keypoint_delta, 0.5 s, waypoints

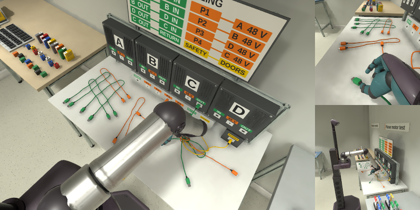R 38 916 397, -45 82 -36, -62 0 78, 16, tips 15 25 124, 15 69 125, 6 43 74, -10 40 66, -22 39 59. Base. Camera 1760, 2 83 56, 100 -3 0

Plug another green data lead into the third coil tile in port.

R498522465471499528489499538t500499500i500500500m500500500r500500500l500501500 B500500500
